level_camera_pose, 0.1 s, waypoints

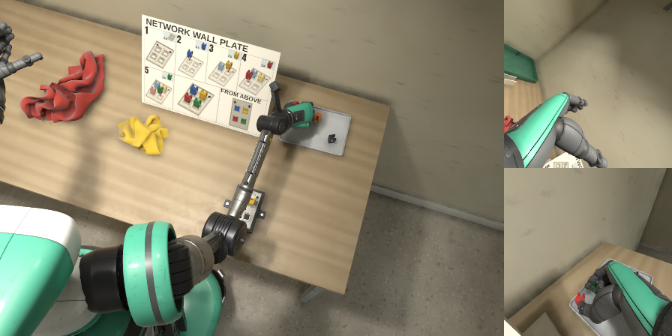R 146 1277 699, -6 78 62, 100 1 9, 14, tips 15 26 124, 16 68 126, 7 43 74, -10 40 66, -21 39 60. L -480 789 576, 66 -4 75, 74 -8 -66, 96, tips 15 12 123, 21 -106 124, 4 -106 125, -13 -107 122, -28 -104 102. Base. Camera 1339, 0 93 35, 100 0 0
R536819425494578562600501509014t500500500i500500500m500500500r500500500l500500500 L380697394566496575574492434096t500500500i500500500m500500500r500500500l500500500 B500500500

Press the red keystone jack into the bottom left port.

R536826428494578562600501509014l500500499
